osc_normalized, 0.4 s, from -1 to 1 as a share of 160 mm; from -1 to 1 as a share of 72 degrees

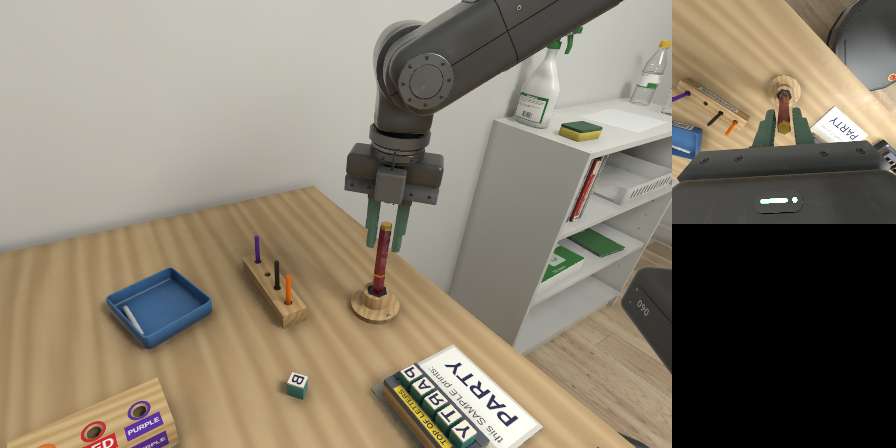R 576 -29 122, 0 0 -100, -99 15 0, 23. Camera 615 427 414, 5 -85 -52, -99 -9 6

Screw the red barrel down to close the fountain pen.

[0.000, 0.000, 0.000, 0.000, 0.001, -0.001, 0.83]
